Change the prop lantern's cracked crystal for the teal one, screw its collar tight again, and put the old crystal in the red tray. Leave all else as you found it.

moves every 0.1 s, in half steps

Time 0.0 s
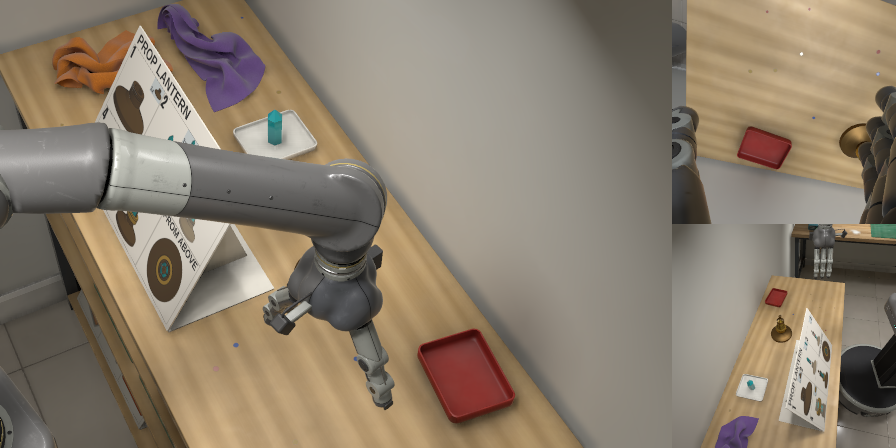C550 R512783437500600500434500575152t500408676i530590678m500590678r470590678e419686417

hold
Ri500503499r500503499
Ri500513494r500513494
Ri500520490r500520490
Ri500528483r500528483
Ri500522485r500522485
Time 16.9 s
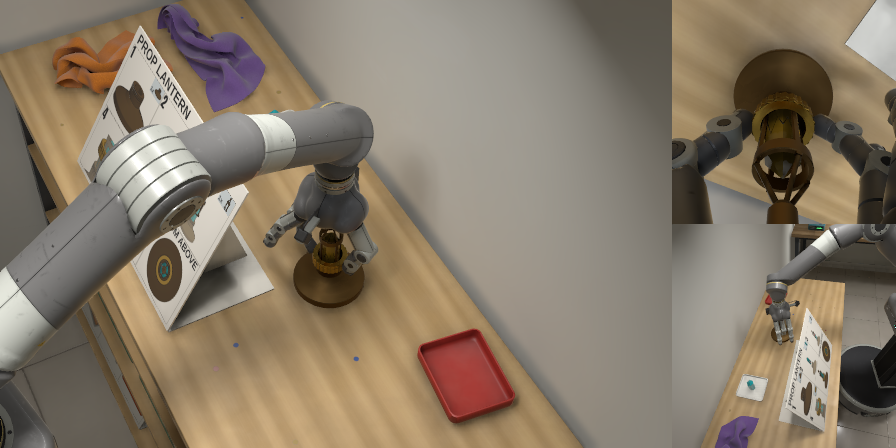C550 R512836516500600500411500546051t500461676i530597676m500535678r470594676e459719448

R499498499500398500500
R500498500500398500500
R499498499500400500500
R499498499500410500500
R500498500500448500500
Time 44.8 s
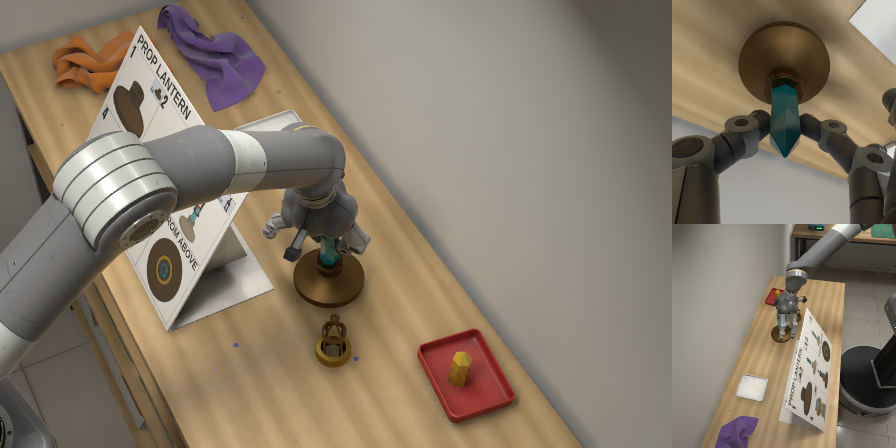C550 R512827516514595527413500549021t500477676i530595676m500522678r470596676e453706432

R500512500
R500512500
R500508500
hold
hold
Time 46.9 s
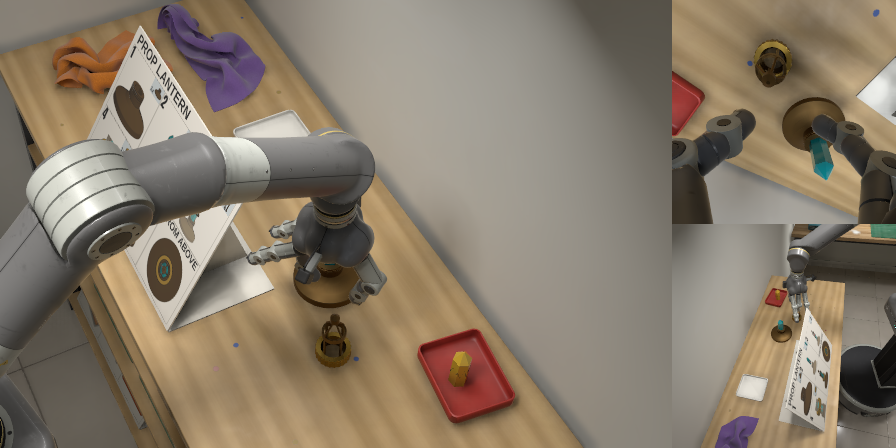C550 R513817485503600505414500550052t500461676i530624658m500537678r470623659e448700424

R505512445486502509500i500501499r500504496
R503508470r500501499
R500504492496500502500
R499500499
hold
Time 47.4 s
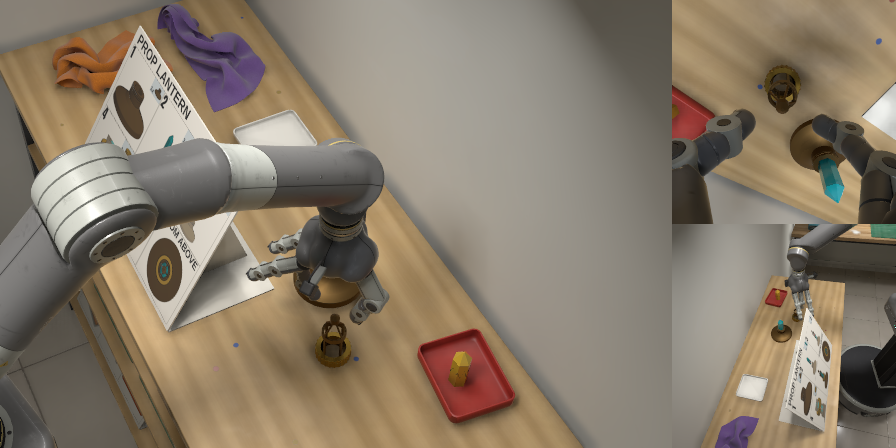C550 R514818480500600500414500551052t500461676i530625657m500537678r470625657e449701423

hold
hold
R500522500
R500546500
R500566500
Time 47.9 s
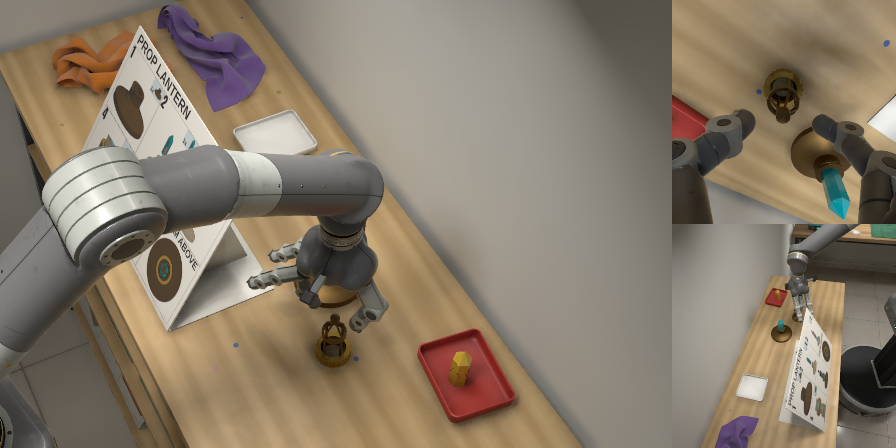C550 R514824480500600500414500551053t500461676i530625657m500537678r470625657e451703424

R500572500
R499558501
R499536501
R499516499
hold
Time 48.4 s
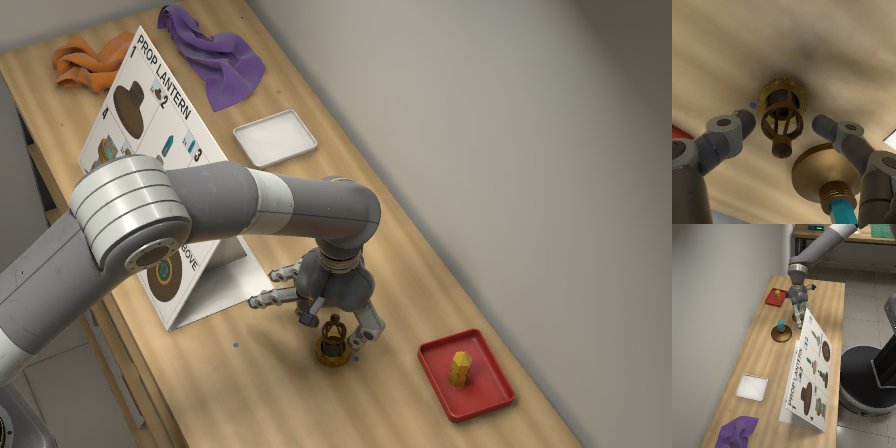C550 R514837480500600500414500551053t500461676i530625657m500537678r470625657e457708426

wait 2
Rt500504500m500496500
R501500501t500505500m500495500
hold
Rt500505500m500495500
Rt500505500m500495500
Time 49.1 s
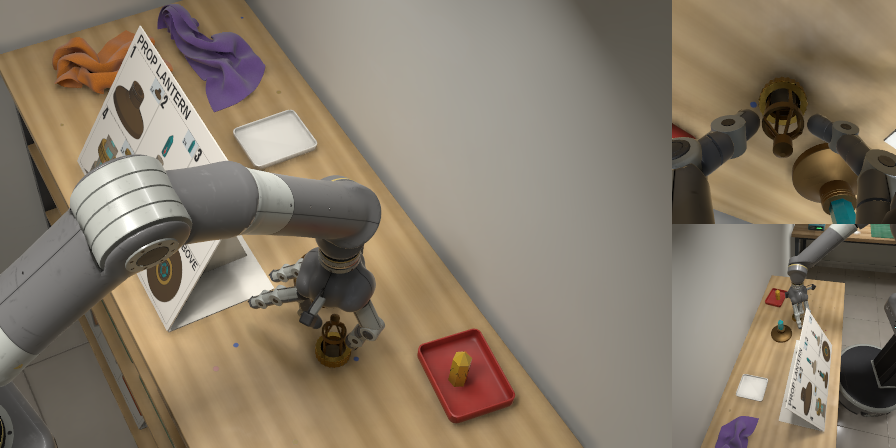C550 R514837480500600500414500551043t500466676i530625657m500532678r470625657e457708426

Rt500505500m500495500
Rt500505500m500495500
Rt500499500m500495500
Rt500504499i500498501m500493498r500498502
Rt500509497i500493506m500486495r500494505
R499490499t500515496i500493506m500481493r500493506
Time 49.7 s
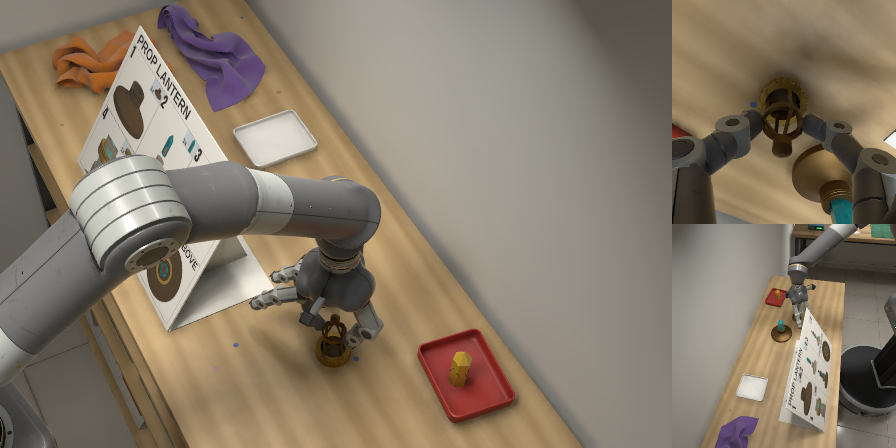C550 R514836480500600500414500551033t500469676i530621660m500526677r470621660e457708426

R499478499i500492506r500493506
R500462500t500515496i500492506m500481494r500492506
R501450501t500514496i500492506r500492506
R500426500i500492505r500492506
R499406501i500492505m500480493r500492505
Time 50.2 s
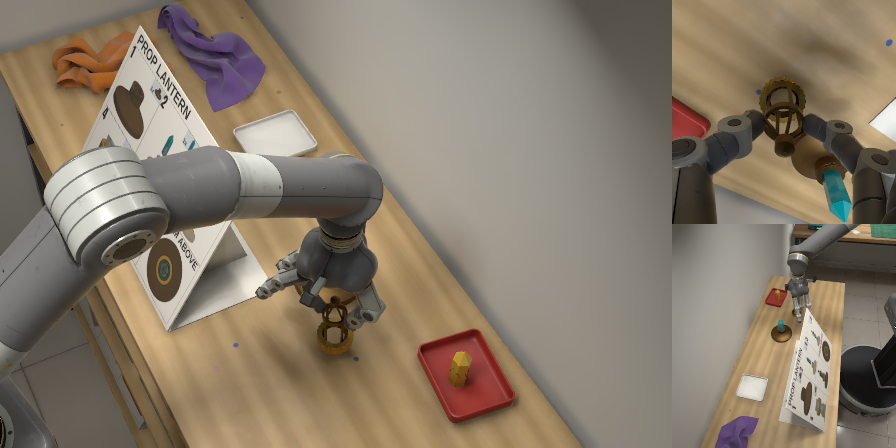C550 R514822480500600500414500551032t500471676i530609669m500527678r470611668e451703424

R503398508500502500500i500492505
R508404521500506500500i500492505r500497502
R512430555499516501500i500492504r500495502
R514456584499526501500
R509470602499532501500i500496502r500497502
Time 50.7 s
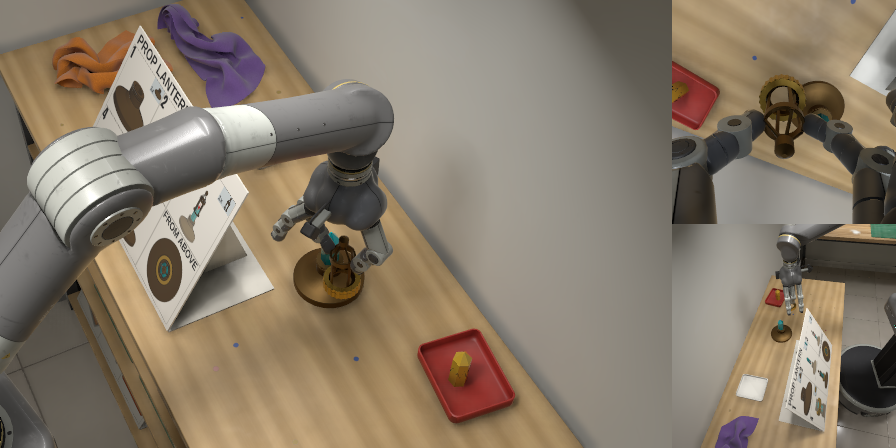C550 R516802494500600500422500563032t500471676i530598675m500527678r470601673e447701428

R498470602500532500500i500496502r500495502
R484468597500530500500
R478474589500528500500r500497501
R481500562501520499500i500499500r500497501
R490524529501510499500
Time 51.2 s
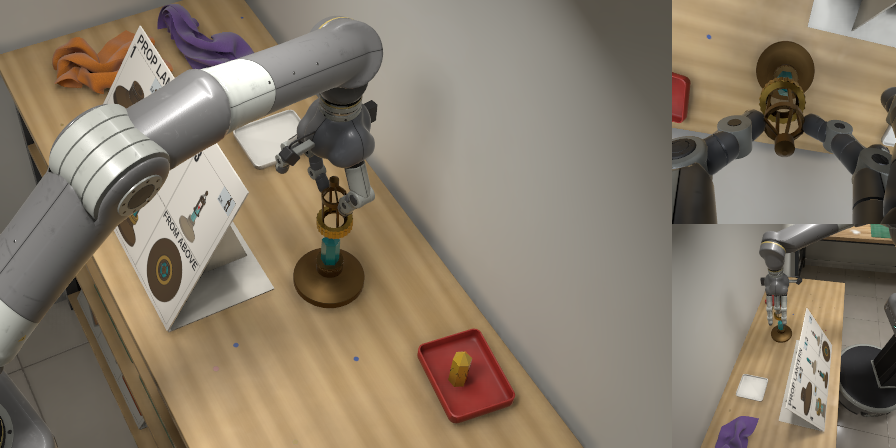C550 R512798516500600500440500580032t500471676i530594677m500527678r470597675e449707443

R496522507
hold
hold
hold
hold
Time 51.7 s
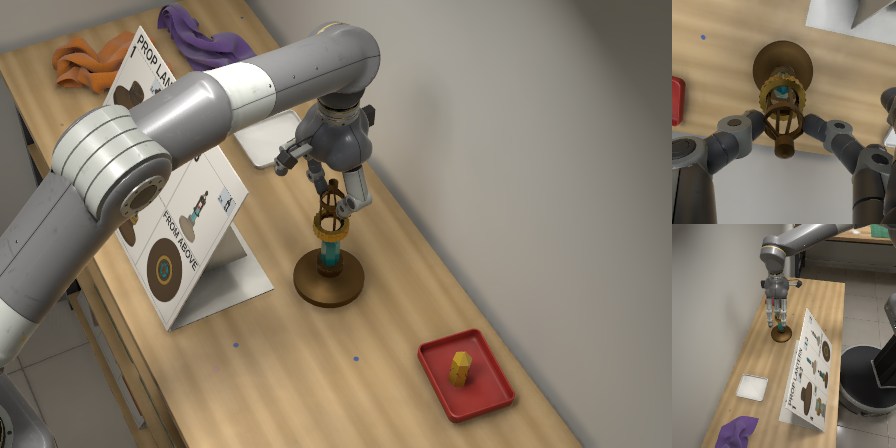C550 R512800516500600500440500580032t500471676i530594676m500527678r470595676e450708443

hold
hold
hold
hold
hold
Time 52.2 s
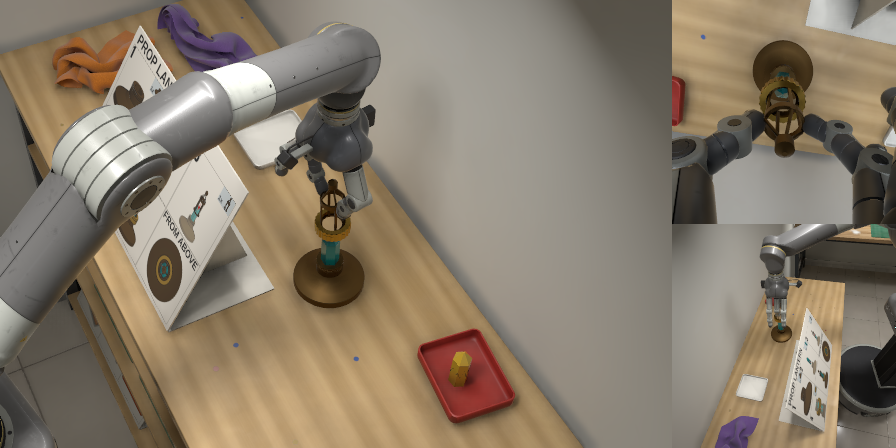C550 R512800516500600500440500580032t500471676i530594676m500527678r470595676e450708443

hold
hold
R500522500
R503546500
R503570500
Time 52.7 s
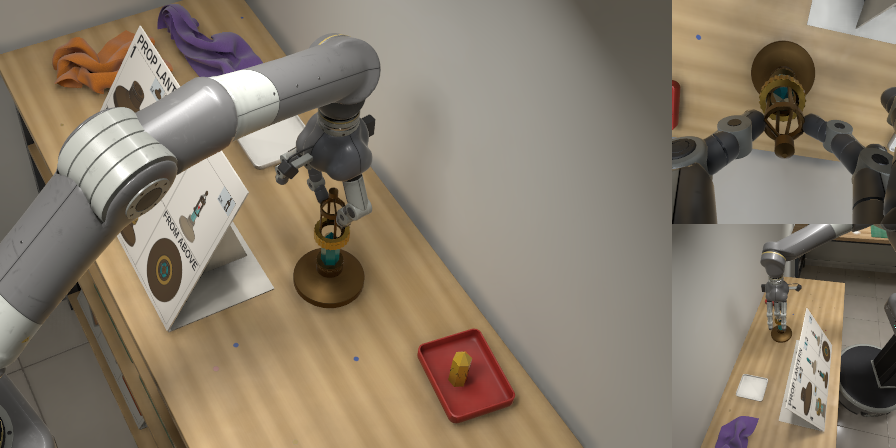C550 R513807517500600500440500580032t500471676i530594676m500527678r470595676e451709444

R500580500
R499566499e521520504
R499544499e516514501
R500526500e510508501
R500520500
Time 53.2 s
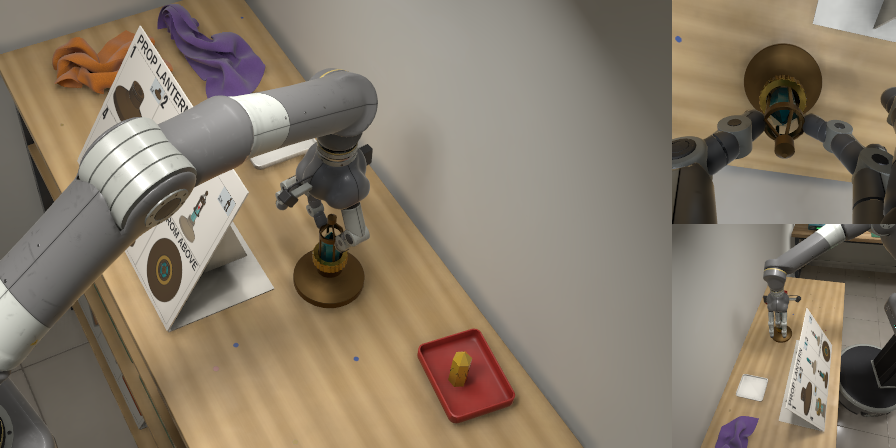C550 R512821517500600500440500580032t500471676i530594676m500527678r470595676e456714445

R500512500
hold
R499500499
hold
Rt500510497m500485495
Rt500503499m500495499
Rt500499500m500501500
Rt500498500m500502500
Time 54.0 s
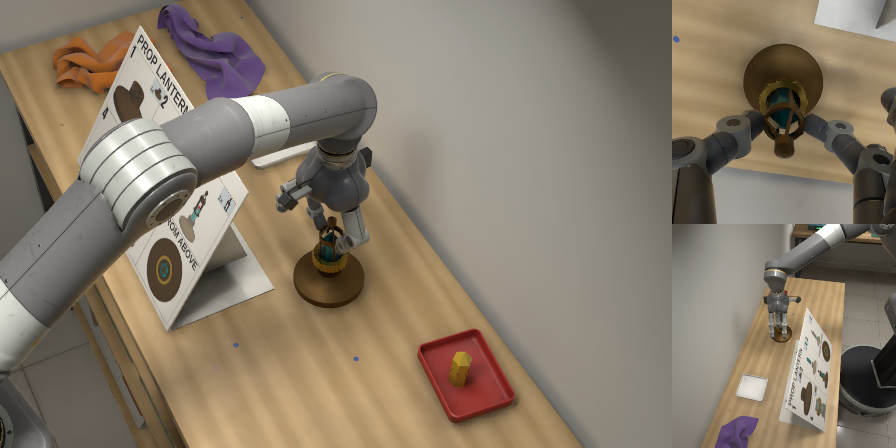C550 R512822516500600500440500580035t500470676i530594676m500528678r470595676e456714445

R500502500t500497500m500503500
Rt500496500m500504500
R500502500500494500500t500487500i500514493m500512500r500514493
R500510500500466500500t500486500i500517491m500514500r500520489
R500520500500436500500i500517490m500511500r500520488
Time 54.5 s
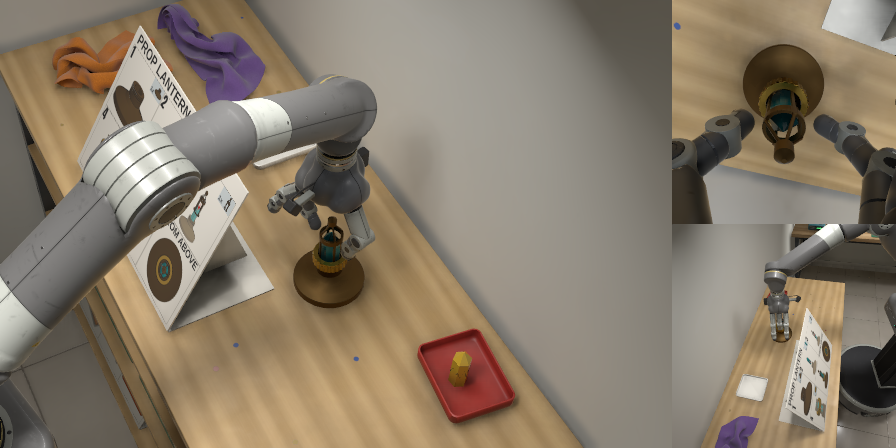C550 R512824516500600500427500568059t500458676i530607670m500541678r470610668e457715445

R499528499500416500500i500516489r500515489
R500530497500406500500i500514490r500511491
R500530500501400499500i500511492
R500532500501402499500
R499530499500410500500i500502498r500502498
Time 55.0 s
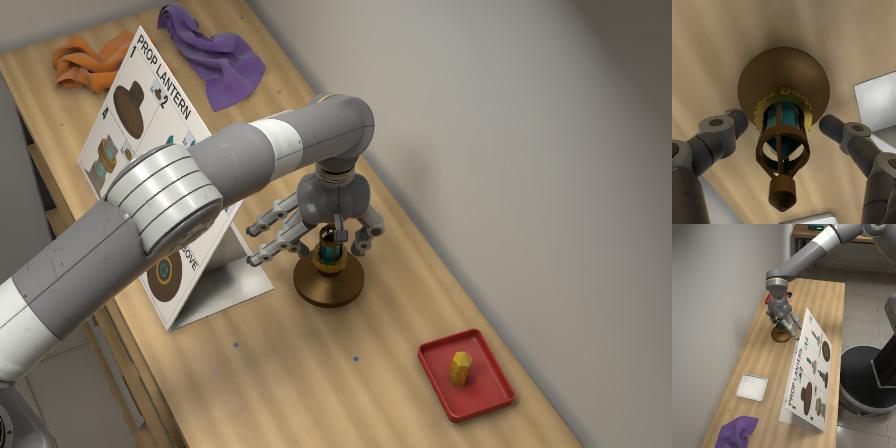C550 R512832516500600500401500484066t500454676i530623658m500544678r470623658e463720442

R499524499500424500500
R500514500500456500500i500502498r500501499
Ri500503497
hold
hold
Rt500505500i500502498m500495500
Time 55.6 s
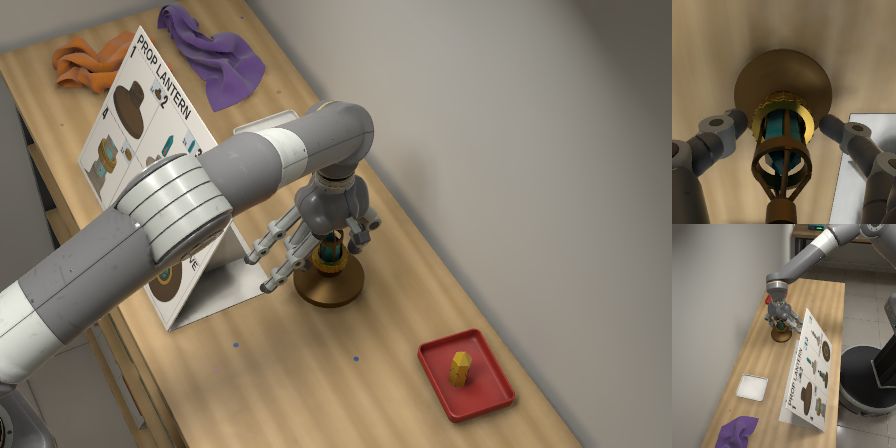C550 R512835516500600500410500457066t500454676i530622659m500544678r470624657e465722441

hold
Rt500505500m500495500
R500498500500502500500t500505500m500495500
Rt500505500m500495500
R500500500500504500500t500501500m500495500
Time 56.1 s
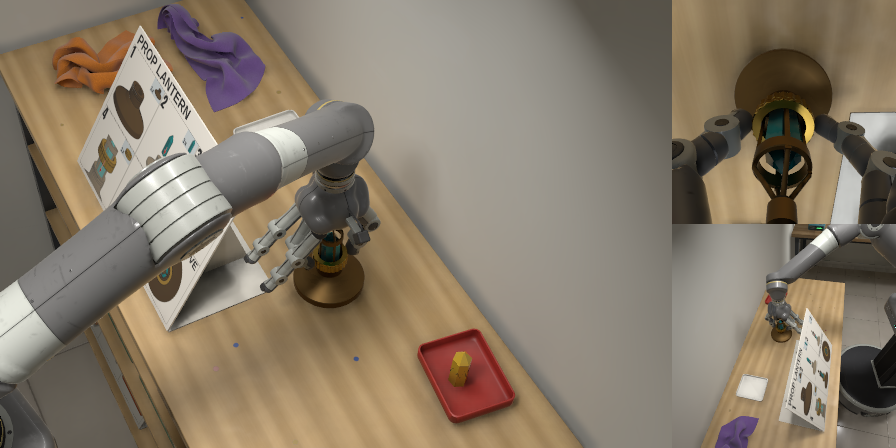C550 R512835516500600500409500458055t500460676i530621660m500537678r470624657e465722441

R500500500500512500500t500503500m500494499
R500500500500526500500t500512497i500500499m500482495r500495504
R500500500500558500500t500520495i500496503m500471491r500493506
R500500500500588500500t500522494i500493505m500468489r500492506
R499500501500598500500t500522494i500494505m500467489r500492506
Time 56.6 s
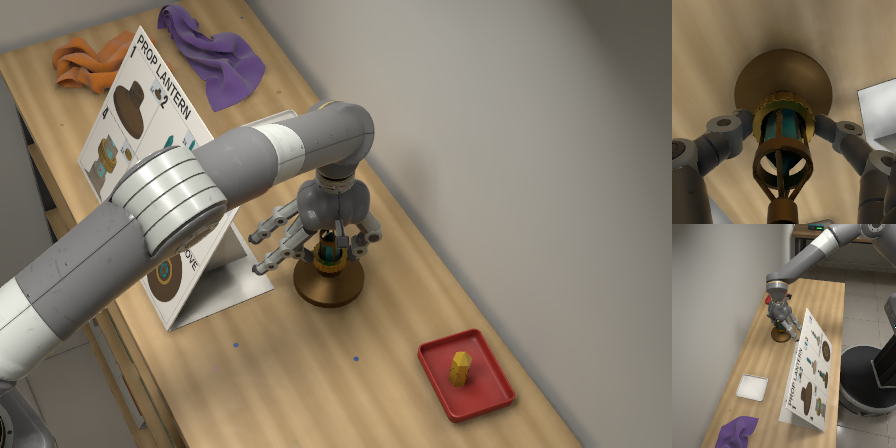C550 R512835516500600500400500491051t500461675i530616665m500535678r470620661e463721443

R499500501500600500500t500522494i500496503r500492506
R499498501500602500500r500492505
R500500500499604499500i500498501r500492505e485492516
R500500500499606499500r500492505
R500498500500606500500r500492505
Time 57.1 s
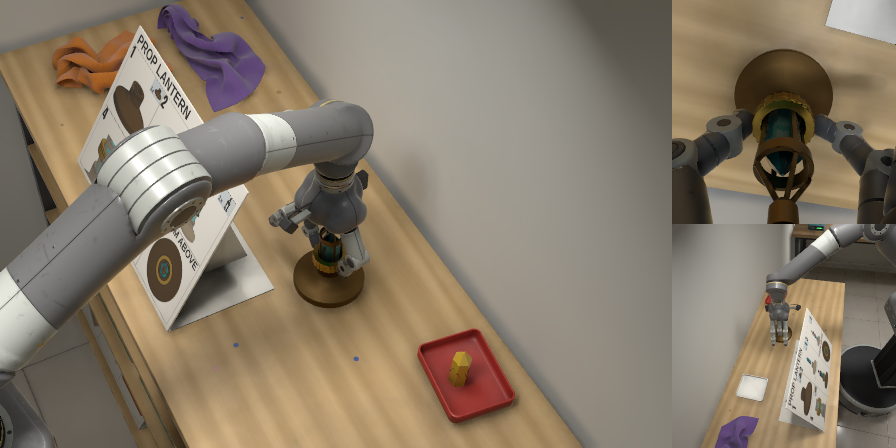C550 R512835516500600500446500584050t500461675i530608670m500535678r470607670e459719448

R500500500500604500500i500496502r500492504
R500500500500604500500i500495503r500492504
R500498500500604500500i500495503r500493504
R500500500500606500500i500495503
R500500500499606499500
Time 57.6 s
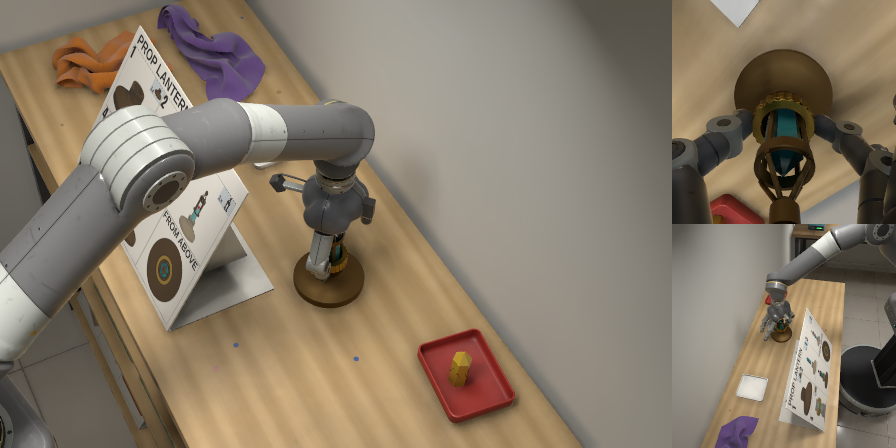C550 R512835516500600500543500590050t500461675i530603673m500535678r470596676e454717454

R500498500499604499500
R500500500500604500500
R501500499500608500500
R501500499500610500500
R501500499500610500500
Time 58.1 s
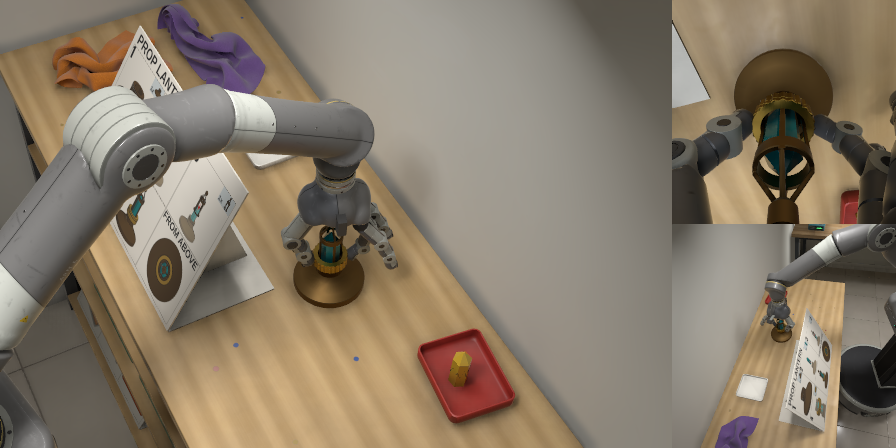C550 R513836516500600500600500509050t500461675i530601674m500535678r470595677e448717461

R501500499500610500500
R500500500500608500500
R500500500500610500500
R499500499500610500500
R499500499500610500500
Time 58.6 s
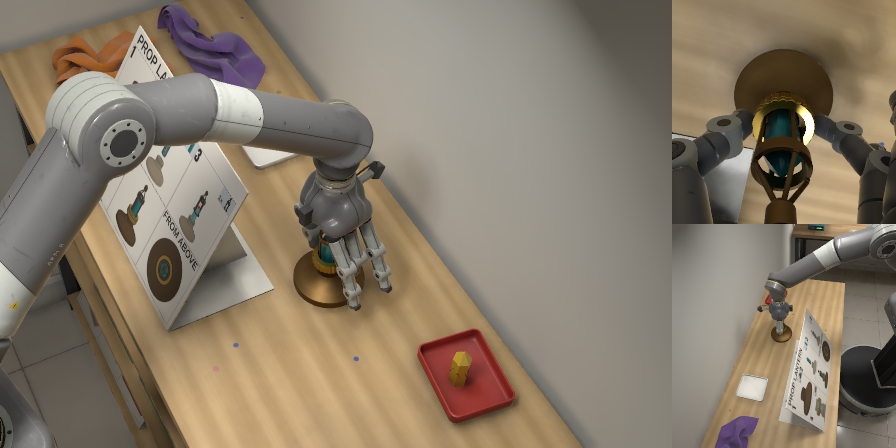C550 R512836516500600500556500417050t500461675i530601674m500535678r470595677e441718468

R499500499500610500500
R500500500500610500500e480510525
R500500500500610500500
R499500499500610500500
R499500499500610500500
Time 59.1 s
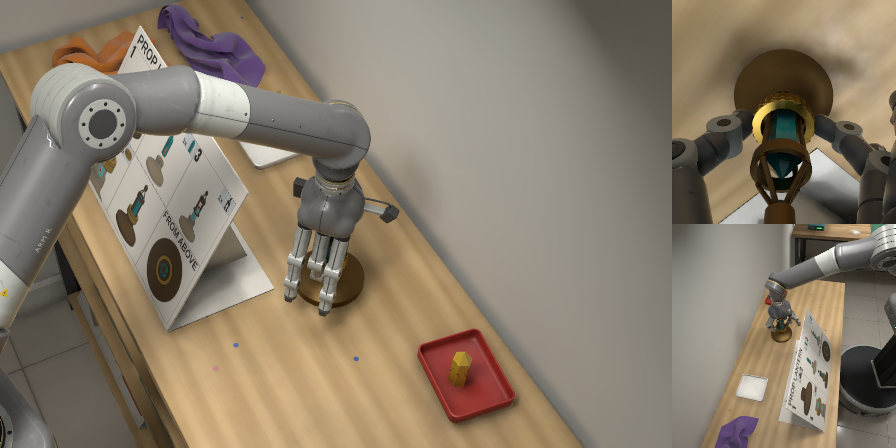C550 R512836516500600500454500411050t500461675i530601674m500535678r470595677e434721476

R500500500500610500500
R499500501500610500500
R499500501500600500500
R500498500500558500500
R500498500
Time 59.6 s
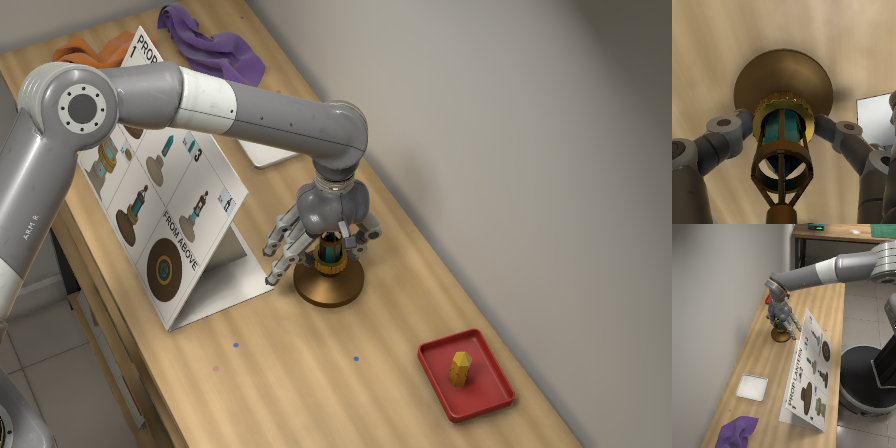C550 R512836516500600501402500480050t500461675i530601674m500535678r470595677e428726484

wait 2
R500498500500500500500
Rt500521494m500469490
Rt500510498m500485497
Rt500499500m500500501
R500500500499498499500t500498500m500501500e493506507
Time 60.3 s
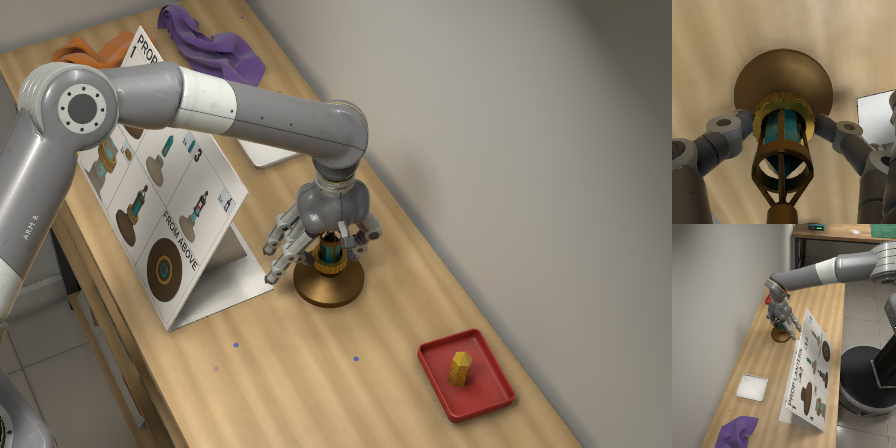C550 R512836516500600501402500481052t500461676i530601674m500536678r470595677e428726484

R500500500499496499500t500497500m500502500e492510512
R499500501500490500500t500497500m500503499e495504506
R499500499500478500500t500494500i500508495m500507500r500510495
R500500497500450500500i500514491r500517491
R501500499500414500500t500497500i500514491m500504500r500522486
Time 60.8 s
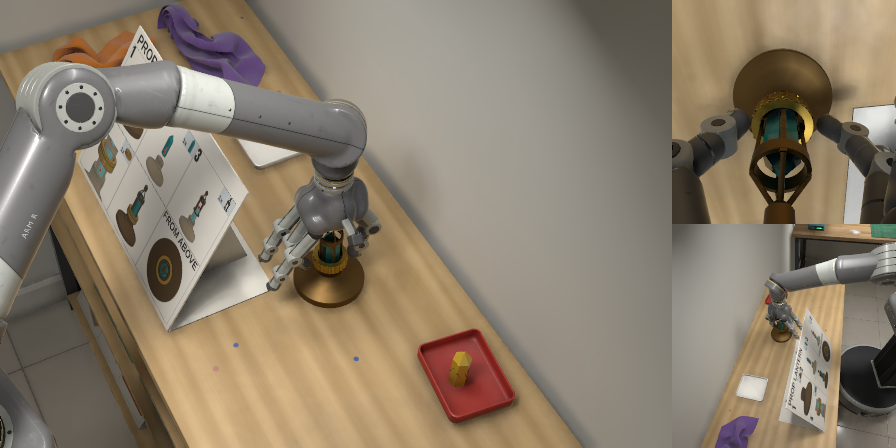C550 R512836516500600500406500467062t500456676i530604672m500541678r470600674e428726484

R501500499500394500500i500514490r500519487
R501498499500390500500i500511491
R500500500501390501500i500508493r500508493
R500500500501390501500
R501500499500392500500i500505496
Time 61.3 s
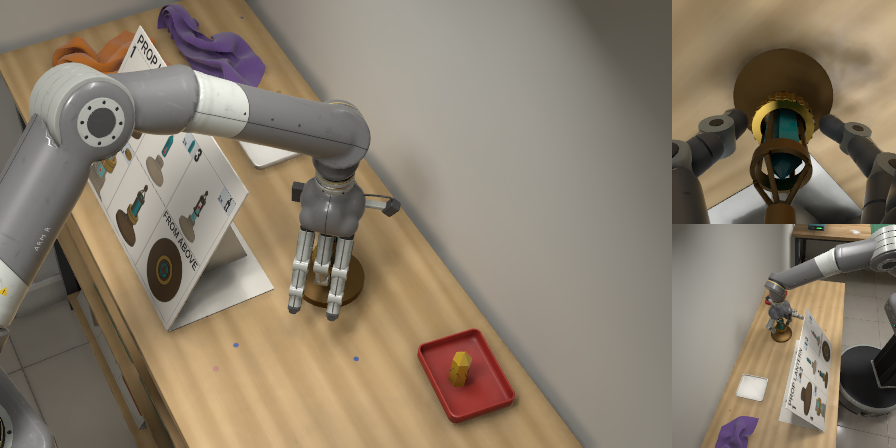C550 R512836516500600500489500401066t500454676i530620661m500544678r470623659e435720475

R500498500500390500500
R500498500500390500500r500501499
R501498501500390500500
R500500500501392501500
R500500500500390503500
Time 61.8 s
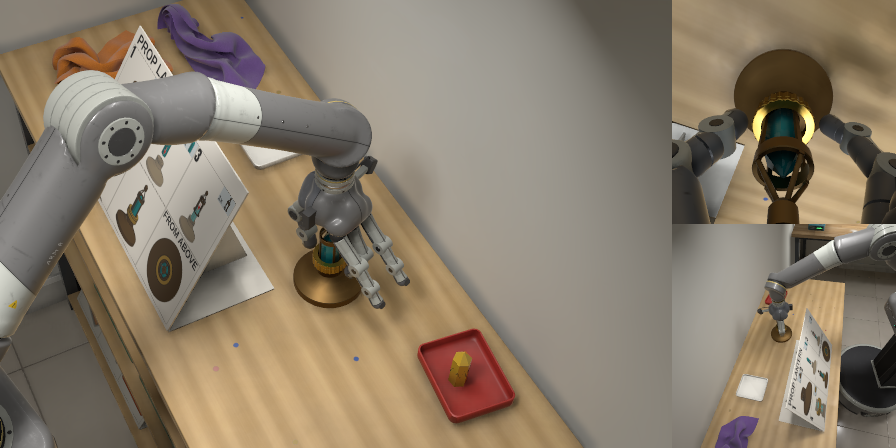C550 R512836516500600500582500442066t500454676i530625657m500544678r470624657e442717467

R500500500500390500500
R501500501500390500500
R500500500500390500500
R500500500500392500500
R500500500500392500500
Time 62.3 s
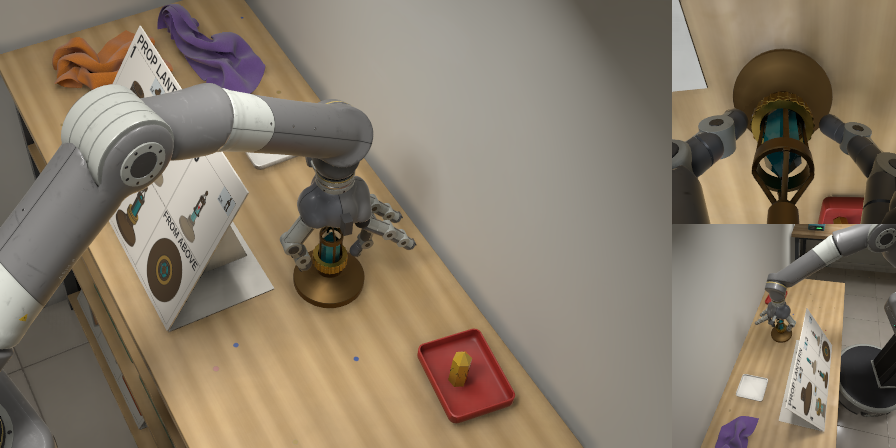C550 R513836516501600500590499544066t500454676i530625657m500544678r470624657e448717460

R499500501499390501500
R500500500499390501500
R500500500501394501500
R499500499501396501500
R499500499500396500500
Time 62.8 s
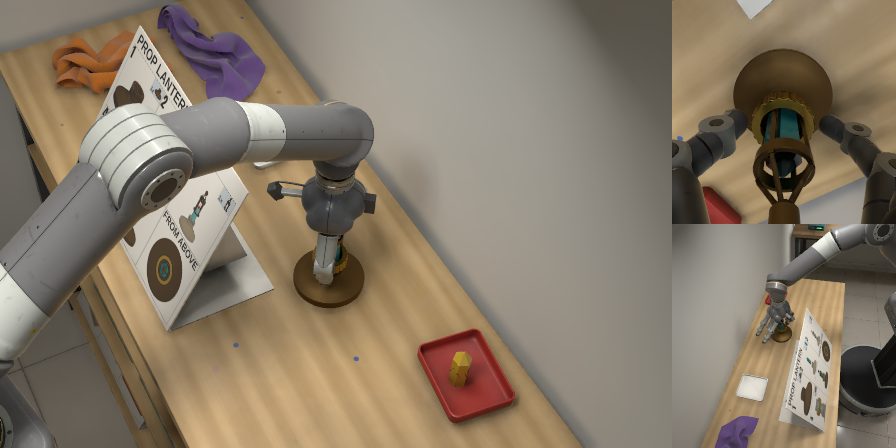C550 R512836516500600500507500600066t500454676i530625657m500544678r470624657e454717453

R499500501500396500500
R500500500500396500500
R500500500500396500500
R499500499500396500500
R499500499500396500500
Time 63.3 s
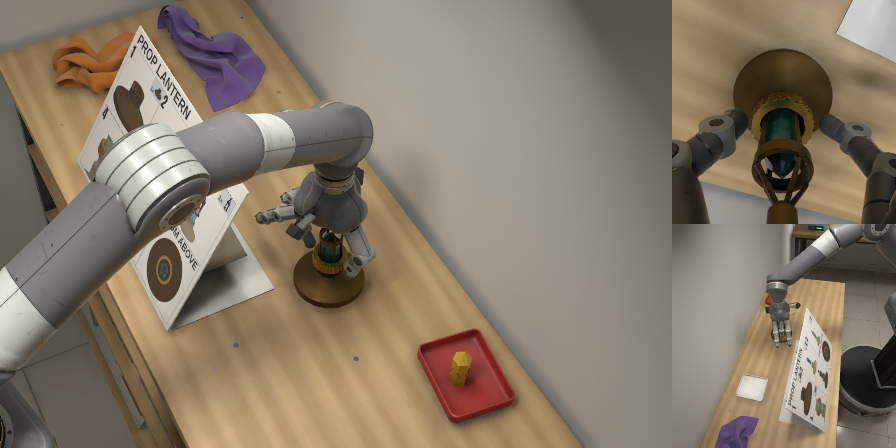C550 R512836516500600500419500559066t500454676i530625657m500544678r470624657e459719447

R501500499500398500500
R500500500500400500500e523514475
R500500500500402500500
R501500499500404500500
R500500500500434500500
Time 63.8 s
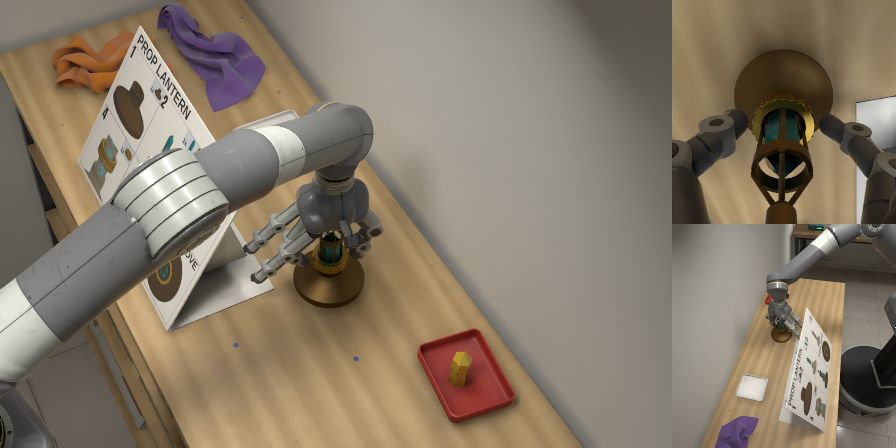C550 R512836516500600500406500466066t500454676i530625657m500544678r470624657e465722441

R500500500500476500500
hold
hold
Rt500502500m500498500
Rt500505500m500495500
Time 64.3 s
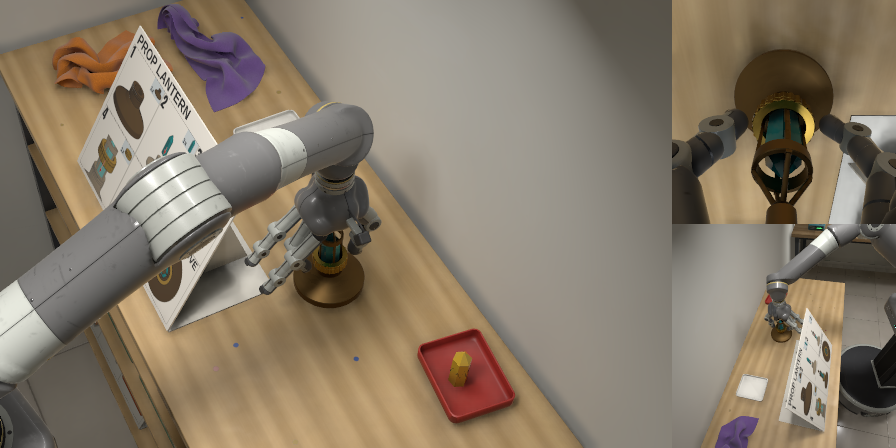C550 R512836516500600500410500456065t500455676i530625657m500543678r470624657e465722441

hold
Rt500505500m500495500
R499500499500502500500t500505500m500495500
R499500499500504500500t500505500m500495500
R500500500500512500500t500499500m500495500e503504497
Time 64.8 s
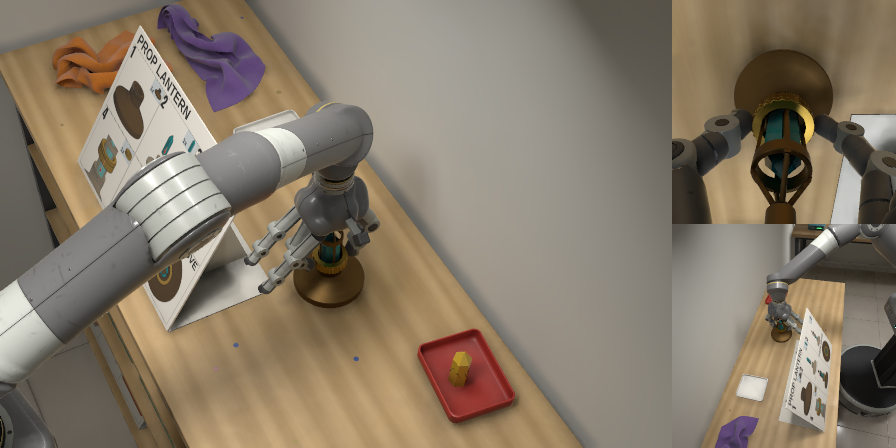C550 R512836516500600500409500459055t500459676i530625657m500537678r470624657e465722441

R500500500500528500500t500507499i500497502m500489498r500498502
R500500500500558500500t500516496i500494505m500477493r500495505
R499500501500586500500t500523494i500493506m500468489r500493506
R499500501500598500500i500492506r500492506
R500500500500600500500t500523494i500492506m500468489r500492506
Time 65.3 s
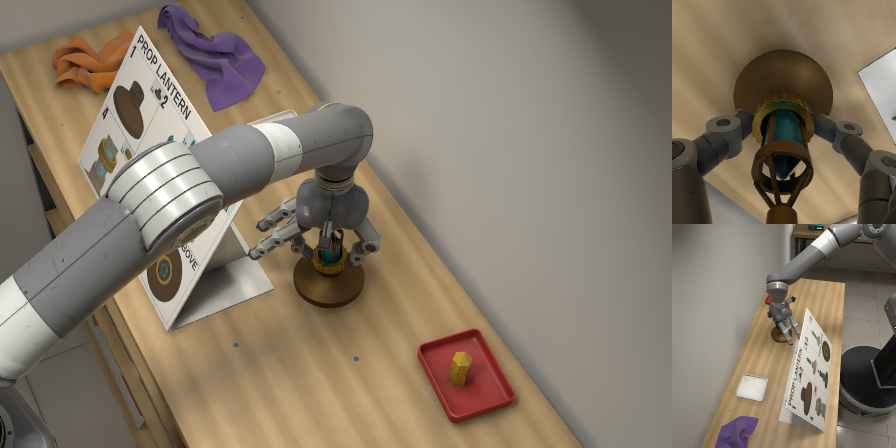C550 R512836516500600500404500528051t500461675i530616664m500535678r470616664e463721444

R501500501500602500500i500492506r500492506
R501500501500604500500i500492505r500492505
R501500501500604500500i500492505r500492505
R501500501500604500500i500492505r500492505
R501500501500604500500i500492505r500492505
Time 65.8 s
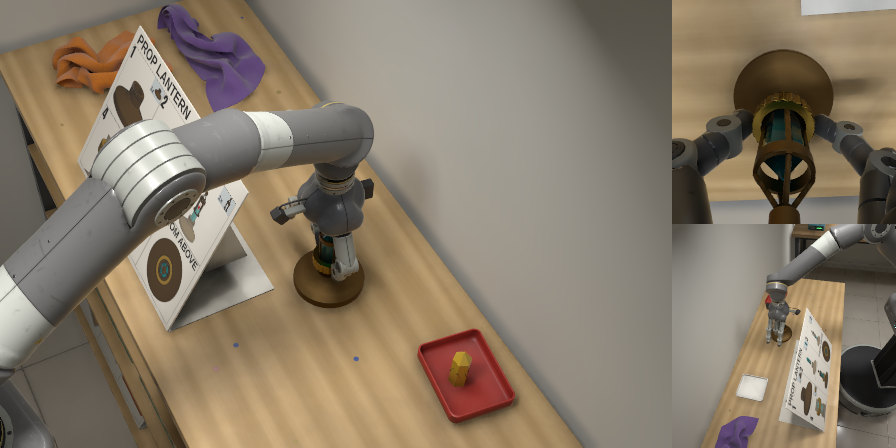C550 R512836516500600500472500596051t500461675i530605671m500535678r470605671e458719450

R501500501500604500500i500492505r500492505
R500500500500604500500
R500500500500604500500
R503500500500604500500
R501500499500606500500
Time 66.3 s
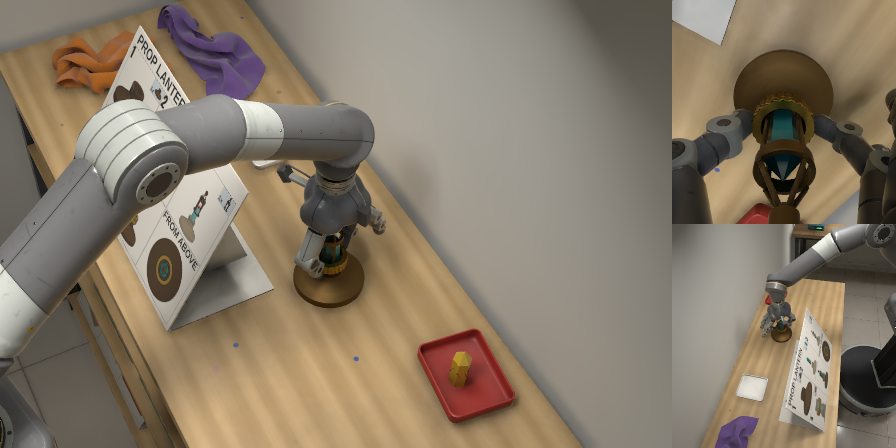C550 R512836516500600500567500575051t500461675i530598676m500535678r470598675e452717456

R501500499499608499500
R501500499499610499500
R501500499500610500500e484498520
R501500499500610500500
R501500499500610500500
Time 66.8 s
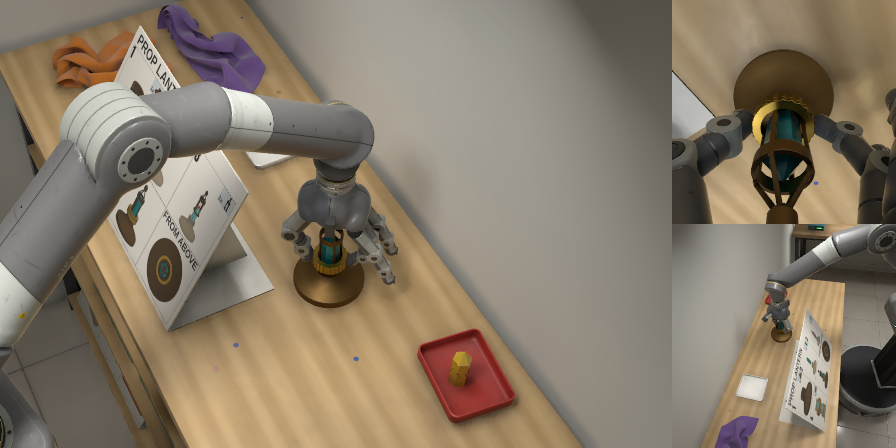C550 R513836516500600500599500488051t500461675i530598676m500535678r470598675e447717463

R500500497500610500500
R500500497500610500500
R499500499500610500500
R499500499499610499500
R499500499500610500500
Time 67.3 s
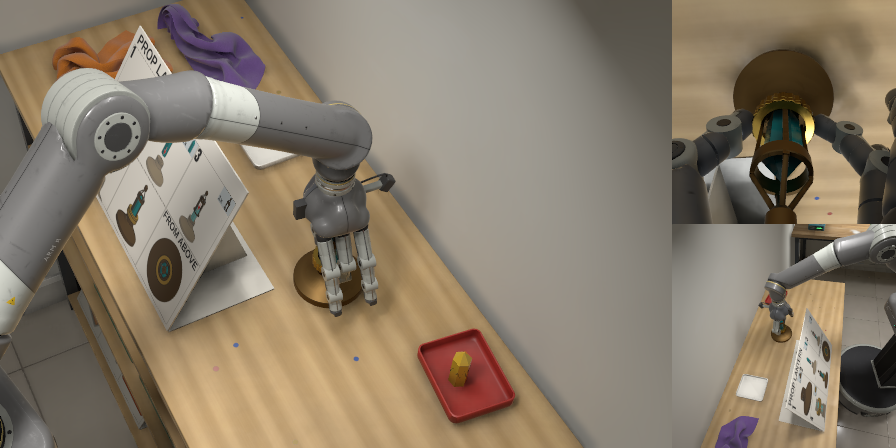C550 R512836516500600500528500404051t500461675i530598676m500535678r470598675e440718470

R499500499500608500500
R499500499500608500500
R499500499500610500500
R497500500500610500500
R497500500499610501500
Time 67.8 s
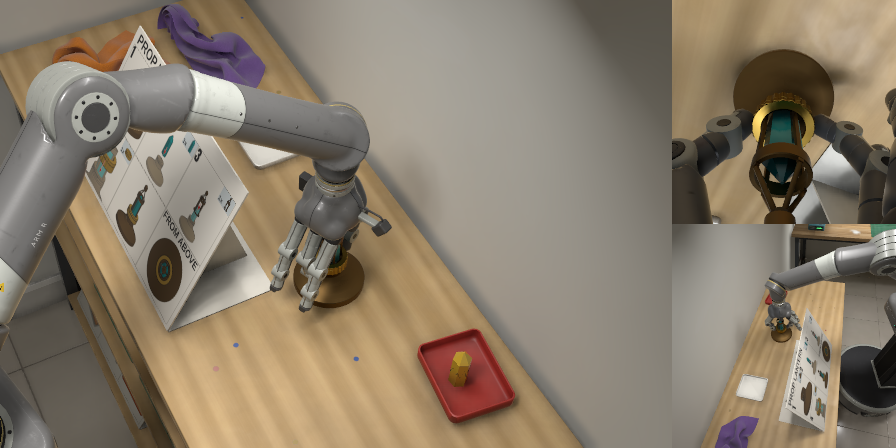C550 R512837516500600501429500429051t500461675i530598676m500535678r470598675e433722479

R499500501499610501500e477520528
R499500501499594499500
R499498501499552499500
R500498500500516500500
hold
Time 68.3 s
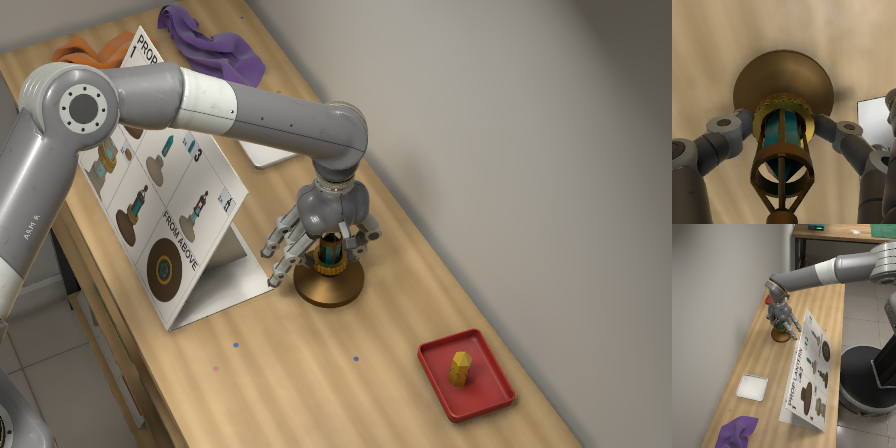C550 R512837516500600500402500478051t500461675i530598676m500535678r470598675e429726484

hold
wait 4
Rt500515497m500478495
R497498500500498500500t500503499m500495499e493504504
Rt500499500m500501500e490508510
R499498501500496500500t500498500m500502500
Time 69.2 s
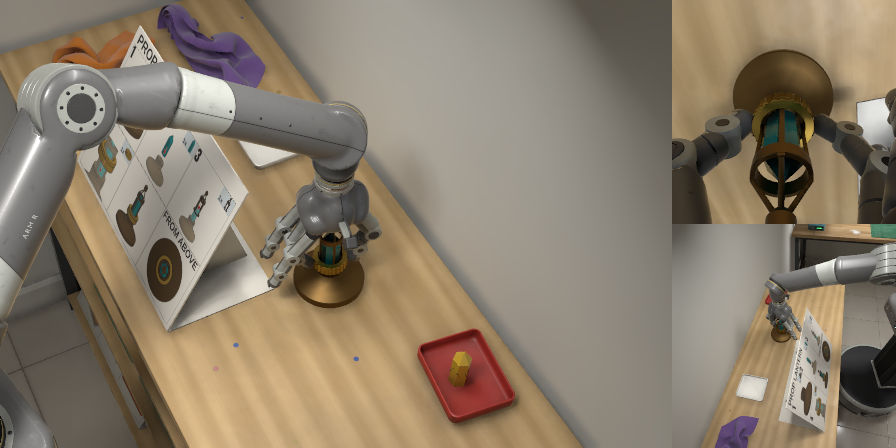C550 R512836516500600500403500477054t500459676i530598676m500536678r470598675e428727485

R500498500500484500500t500497500m500503500
R501498499500468500500t500495500i500503498m500506500r500503498
R500500497500436500500t500494500i500514491m500506500r500514491
R500500497500406500500t500496500i500520487r500520487
R501500499500392500500i500519487r500519487
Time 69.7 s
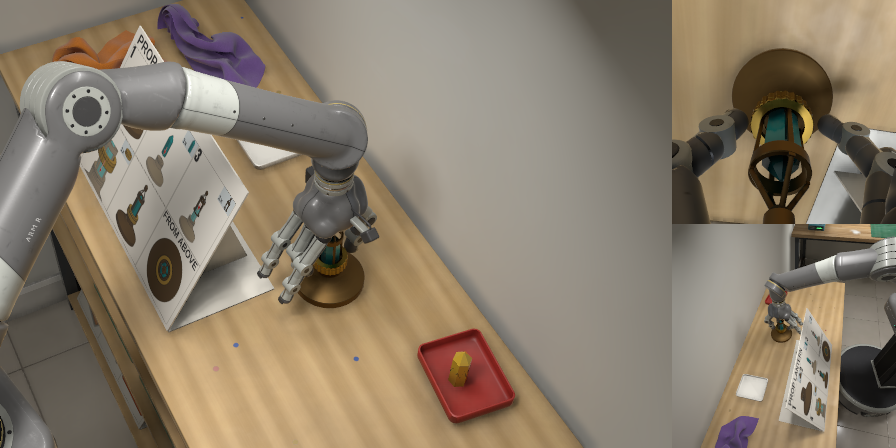C550 R512836516500600500425500434066t500454676i530609669m500543678r470610669e430724481

R500500500500390500500i500514490r500513490
R501500501500390500500i500508493r500508494
R500498500501390501500i500505496r500505496
R501498499501392501500
R501500499500392500500r500501499
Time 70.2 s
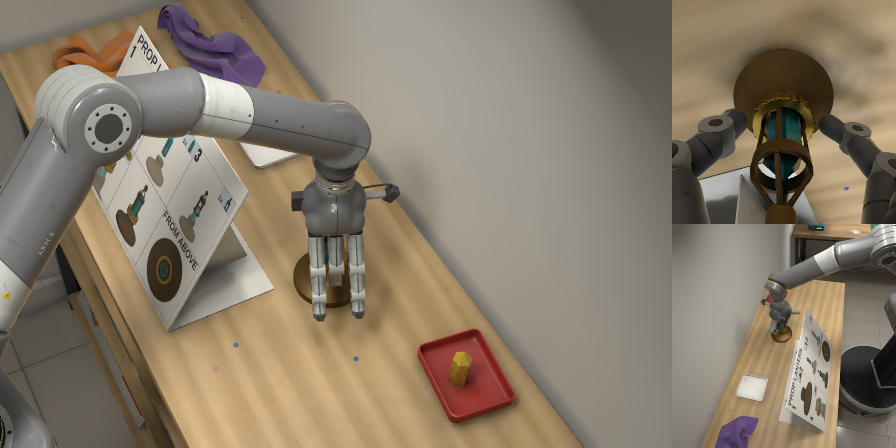C550 R512836516500600500521500402067t500454676i530625657m500544678r470625657e438719473

R501500501500390500500
R501498501500390500500
R500500500501392501500r500502498
R500500500501392501500
R500500500500392500500
